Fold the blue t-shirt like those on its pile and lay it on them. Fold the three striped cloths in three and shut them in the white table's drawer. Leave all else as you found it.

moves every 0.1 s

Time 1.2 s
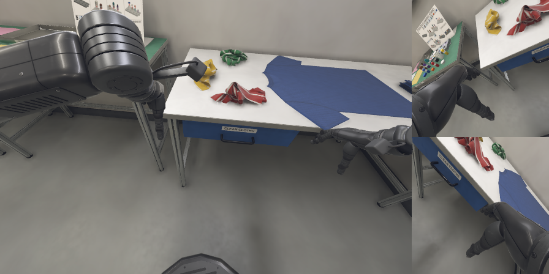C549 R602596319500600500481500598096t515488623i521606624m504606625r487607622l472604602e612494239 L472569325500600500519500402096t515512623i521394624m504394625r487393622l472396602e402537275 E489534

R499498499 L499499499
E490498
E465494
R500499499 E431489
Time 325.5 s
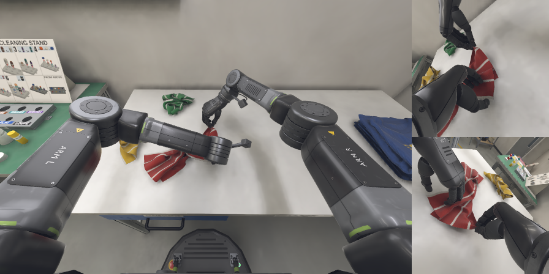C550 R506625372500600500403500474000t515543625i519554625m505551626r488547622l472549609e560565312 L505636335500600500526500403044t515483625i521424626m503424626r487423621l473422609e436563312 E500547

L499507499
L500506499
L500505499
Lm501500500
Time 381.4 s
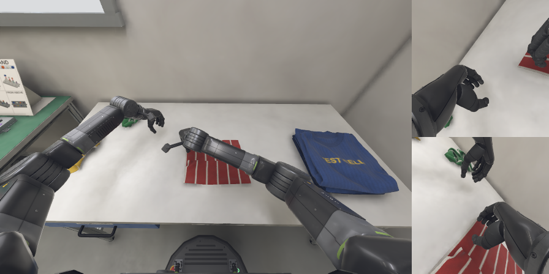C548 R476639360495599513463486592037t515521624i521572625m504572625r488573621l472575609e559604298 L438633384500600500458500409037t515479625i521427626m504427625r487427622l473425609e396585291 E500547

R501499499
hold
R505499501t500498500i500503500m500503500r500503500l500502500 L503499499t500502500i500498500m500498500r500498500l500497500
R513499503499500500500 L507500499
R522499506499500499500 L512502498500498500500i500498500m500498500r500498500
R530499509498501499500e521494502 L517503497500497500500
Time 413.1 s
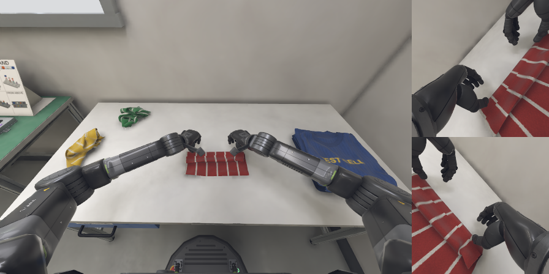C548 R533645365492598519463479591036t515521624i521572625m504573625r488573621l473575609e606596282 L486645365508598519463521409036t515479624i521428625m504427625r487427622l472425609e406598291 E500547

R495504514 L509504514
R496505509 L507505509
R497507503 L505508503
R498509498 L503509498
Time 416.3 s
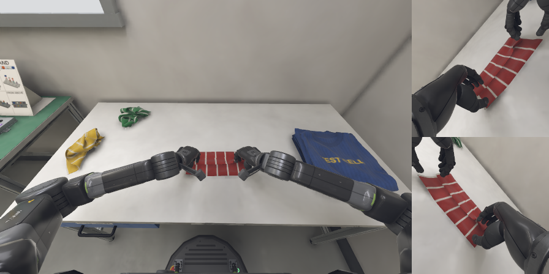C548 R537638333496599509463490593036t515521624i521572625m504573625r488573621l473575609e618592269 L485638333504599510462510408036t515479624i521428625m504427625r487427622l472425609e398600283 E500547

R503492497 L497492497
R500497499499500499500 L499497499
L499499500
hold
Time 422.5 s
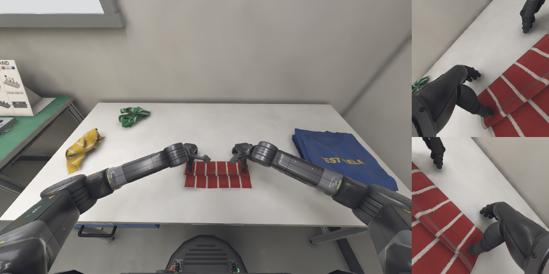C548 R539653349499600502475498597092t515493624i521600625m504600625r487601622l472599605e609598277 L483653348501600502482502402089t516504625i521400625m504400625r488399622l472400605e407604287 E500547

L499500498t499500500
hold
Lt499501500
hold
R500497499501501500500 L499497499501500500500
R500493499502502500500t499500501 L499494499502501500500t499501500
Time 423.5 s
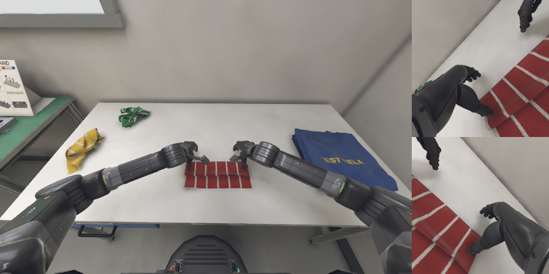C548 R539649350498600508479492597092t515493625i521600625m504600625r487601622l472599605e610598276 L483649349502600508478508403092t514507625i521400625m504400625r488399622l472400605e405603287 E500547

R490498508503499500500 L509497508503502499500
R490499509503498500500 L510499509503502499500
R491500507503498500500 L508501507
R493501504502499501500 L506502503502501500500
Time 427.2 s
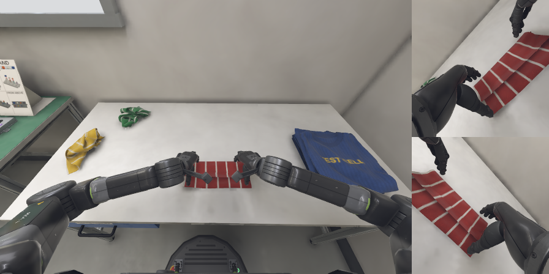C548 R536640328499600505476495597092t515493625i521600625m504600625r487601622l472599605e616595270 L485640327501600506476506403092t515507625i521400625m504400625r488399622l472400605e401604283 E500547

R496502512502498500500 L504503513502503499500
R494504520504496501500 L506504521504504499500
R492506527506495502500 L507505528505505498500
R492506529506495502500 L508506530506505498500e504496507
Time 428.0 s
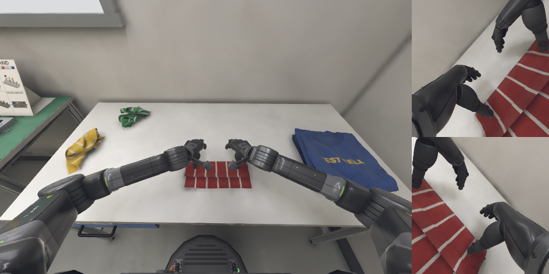C548 R530645350493598519464480591092t515493625i521600625m504600625r487601622l472599605e609599275 L492645350507598519463520409092t515507625i521400625m504400625r488399622l472400605e406603287 E500547

R498510504 L502510505
R499510496 L499510496
R500508493501500500500 L499507493
R500504490 L499504490
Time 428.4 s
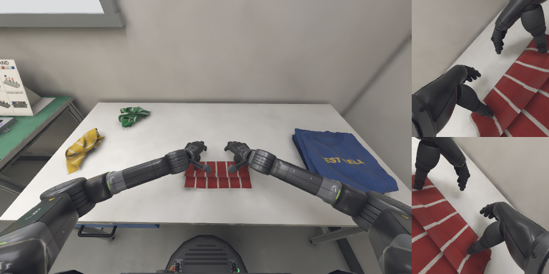C548 R530650349492598519464479591092t515493625i521600625m504600625r487601622l472599605e608601274 L492650349508598519463521409092t515507625i521400625m504400625r488399622l472400605e406605285 E500547

R500500488 L500501487
R500499486 L500499486
R500500486e505498495 L499499486
R499499486 L499499486
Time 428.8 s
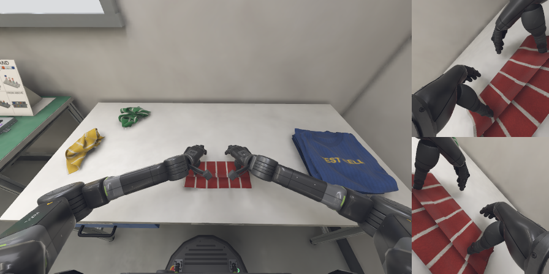C548 R530650343492598520464479591092t515493625i521600625m504600625r487601622l472599605e610601271 L492650343508598519463521409092t515507625i521400625m504400625r488399622l472400605e405607283 E500547

R499499486 L500499486
R499499486 L500500486
R500499486 L499500485e496500496
R500499485 L499499485
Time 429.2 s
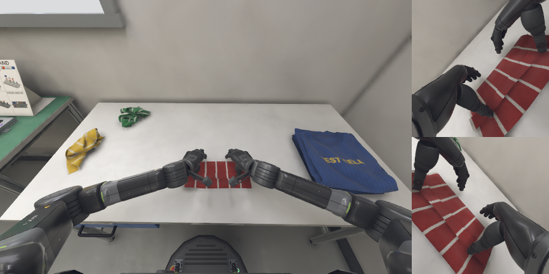C548 R530650337492598520464479591092t515493625i521600625m504600625r487601622l472599605e612601269 L492650337508598519463521409092t515507625i521400625m504400625r488399622l472400605e404608281 E500547

R499499483 L500499484
R499499483 L500499483
R499497483 L499497483
R500488485 L499488485
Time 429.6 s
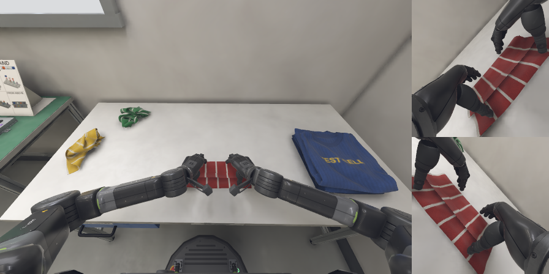C548 R530649331492598520464479591092t515493625i521600625m504600625r487601622l472599605e614602265 L492649331508598519463521409092t515507625i521400625m504400625r488399622l472400605e402609278 E500547

R500480487 L499480487
R500480491 L500480491
R499486494 L500486494
R499492497 L500492496
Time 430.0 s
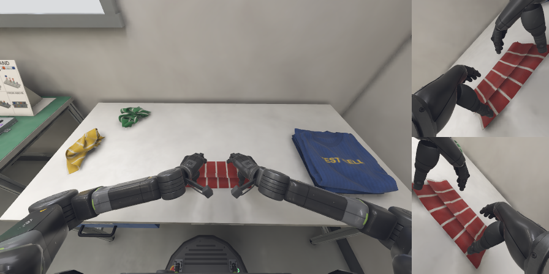C548 R530642327492598520464479591092t515493625i521600625m504600625r487601622l472599605e616600264 L492642327508598519463521409092t515507625i521400625m504400625r488399622l472400605e402608278 E500547

hold
hold
hold
R501490500t500504500i500495500m500495500r500494500l500495502 L496490500t500496500i500506500m500506500r500505500l500505502
R504479500t500510500i500489500m500489500r500489500l500490504 L491479500t500490500i500511500m500511500r500510500l500509504e491488506
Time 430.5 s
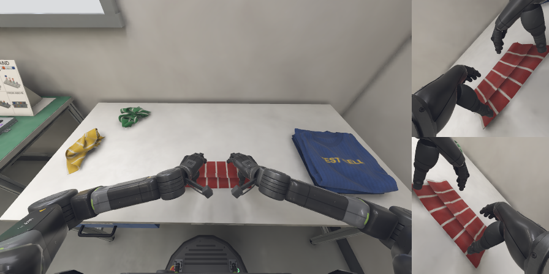C548 R530640327492598519464479591089t515495625i521598626m504598625r488599622l472597606e616599265 L491640327508598519463521409089t515505625i521402626m504401625r488401622l472402606e401607279 E500547

R508468499t500510500i500489500m500488500r500488500l500488503 L484469500t500490500i500511500m500512500r500511500l500511503e486482507
R511464498499500499500t500509500i500489500m500488500r500488500l500488501 L477466500499498500500t500491499i500511500m500512500r500511500l500512501e481480504
R516468497497500499500t500510500i500489500m500488500r500488500 L467472500498496500500t500491500i500512500m500512500r500511500l500511500
R521474496496501499500t500509500i500489500m500493500r500490500l499496498 L458481501496493501500t500490500i500510500m500510500r500511500l500504500
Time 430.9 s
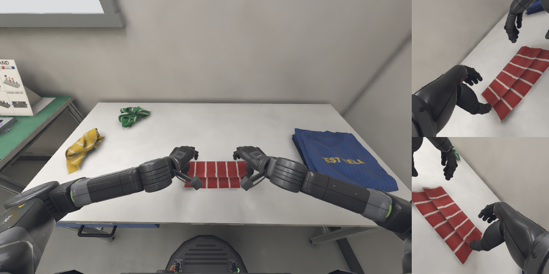C548 R535627326493598518464481591060t515508625i521583626m504582625r488583622l473579610e621591266 L482628327507598518466520408060t515492624i521418626m504418625r488416622l472419609e393599279 E500547

R524478495496501498500t500509500i500495500m500495500r500495500l499500499 L453486501495492501500t500490500i500505500m500505500r500505500l500502500
R523479495496501498500t500499500m500498500r500498500 L453486501496492501500t500499500m500501500r500504500
R524479495495501499500t500503499i500496499m500496499r500499500e515469490 L453486501496491502500t501496499i500505499m500503499
R524479495496501499500i500499500m500498500 L454487501495491502500t500498500i500501500m500501500
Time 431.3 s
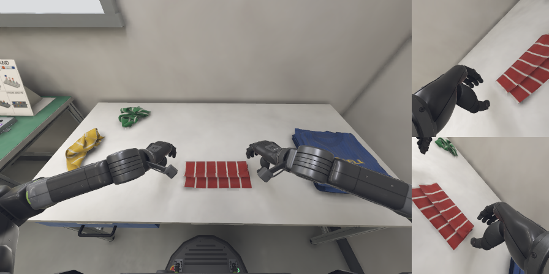C548 R546618324495599512465487593049t515513625i521576625m504577625r488577622l472579609e628579262 L462622327504599513478513403047t515485624i521424625m504423625r488423622l472421609e380589271 E500547

R524479496496501498500i500498500m500499500 L454486502495492501500t500496500i500501500m500501500
R523479496496501498500t501507500i500497500m500498500 L455486502496492501500t500499500i500498500e475468476
R518483496496501499500t500501500i500501500m500501500 L463489501497493501500i500499500
R513488497497500499500i500502500m500501500 L473492500497495501500
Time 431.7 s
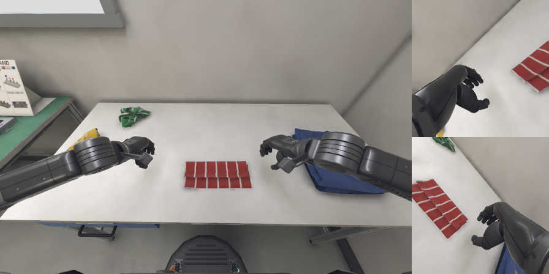C548 R555610322498600506466493594040t515519624i521574625m504575625r488577622l472579609e633569256 L444617327501600507489507401043t515482624i521424625m504424625r488423622l472421609e370577262 E500547

R508493499 L485496500
hold
L500500501
hold
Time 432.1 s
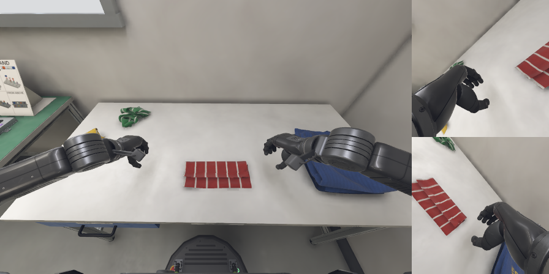C548 R557608321498600505466494594044t515517624i521576625m504576625r488577622l472579609e634567254 L440616327501600505491505401043t515482624i521424625m504424625r488423622l472421609e369574260 E500547

hold
hold
hold
L501500500
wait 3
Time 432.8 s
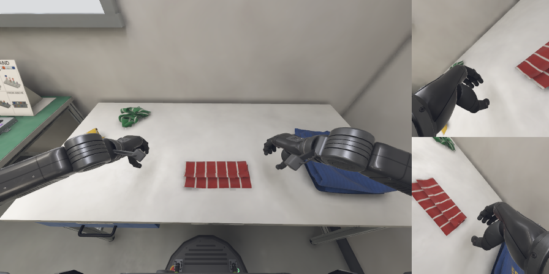C548 R557608321498600505466495594044t515517624i521576625m504576625r488577622l472579609e634567254 L440616327500600505491505401043t515482624i521424625m504424625r488423622l472421609e369575260 E500547

B500502500
B500510500
B501520499
B501531499
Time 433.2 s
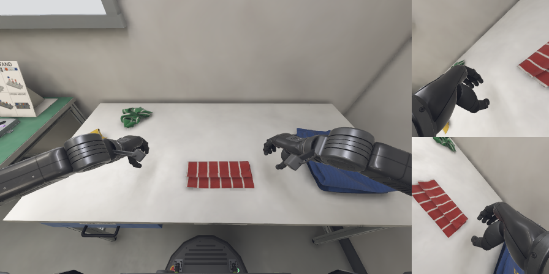C548 R556608321498600505466494594044t515517624i521576625m504576625r488577622l472579609e631567255 L439616327500600505490505401043t515482624i521424625m504424625r488423622l472421609e367575260 E500547

L494501501 B501541499
B501549499
B502554499
B502559499
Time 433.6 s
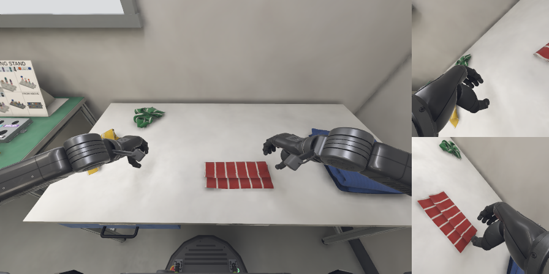C548 R557608321498600505466494594044t515517624i521576625m504576625r488577622l472579609e636567255 L439616327500600505491505401043t515482624i521424625m504424625r488423622l472421609e372574260 E500547

R501500501 B502562499
B501563498
B502563498
B502560499
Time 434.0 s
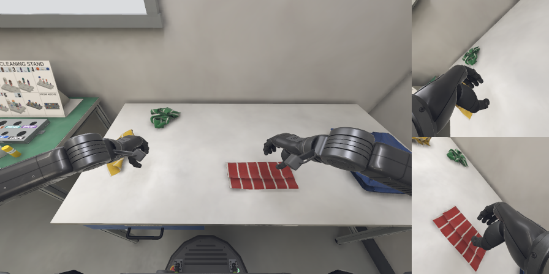C548 R557608322498600505466495594044t515517624i521576625m504576625r488577622l472579609e634567255 L440616327500600505491505401043t515482624i521424625m504424625r488423622l472421609e369575260 E500547

B502554499
B501547499
B501539499
B501531499
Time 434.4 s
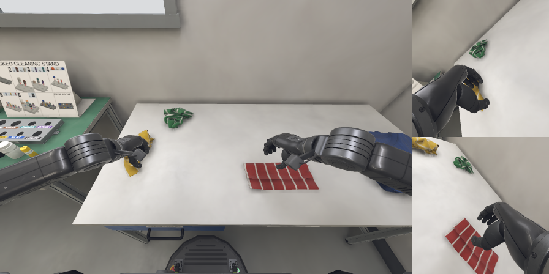C548 R558608322499600505466495594044t515517624i521576625m504576625r488577622l472579609e636567254 L440616327501600505491505401043t515482624i521424625m504424625r488423622l472421609e372575260 E500547

B500520499
hold
hold
hold
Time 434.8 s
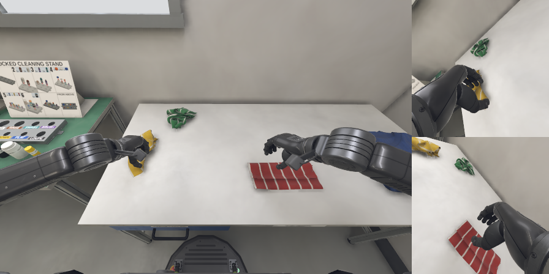C548 R558608322498600505466495594044t515517624i521576625m504576625r488577622l472579609e634567254 L440616327500600505490505401043t515482624i521424625m504424625r488423622l472421609e369575261 E500547

hold
hold
hold
hold
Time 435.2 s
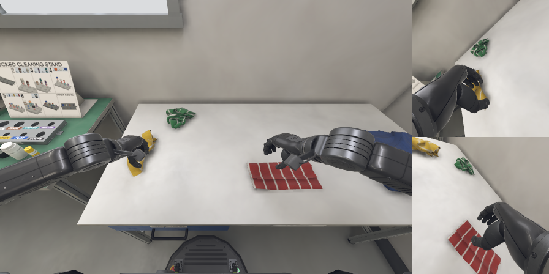C548 R557608322498600505466495594044t515517624i521576625m504576625r488577622l472579609e634567255 L440616327500600505491505401043t515482624i521424625m504424625r488423622l472421609e369575260 E500547

hold
hold
hold
B500506500
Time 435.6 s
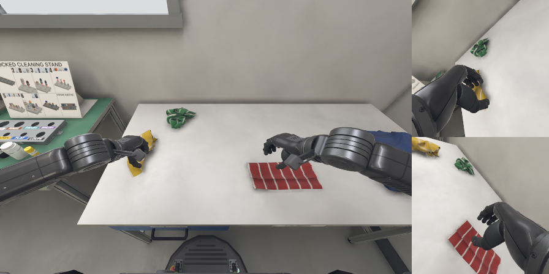C548 R557608322498600505466495594044t515517624i521576625m504576625r488577622l472579609e633567255 L440616327500600505491505401043t515482624i521424625m504424625r488423622l472421609e369575260 E500547

B500518500
B499533501
B499544501
B499552501
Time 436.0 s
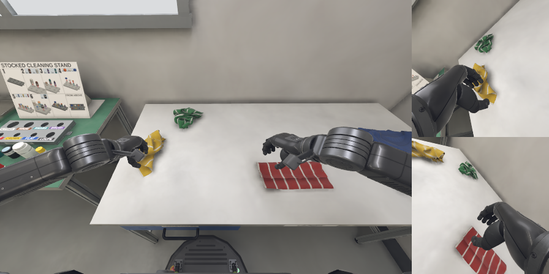C548 R556608322498600505466494594044t515517624i521576625m504576625r488577622l472579609e631568255 L438616327500600505491505401043t515482624i521424625m504424625r488423622l472421609e366574259 E500547

B499553501
B499549501
B500540501
B500528501
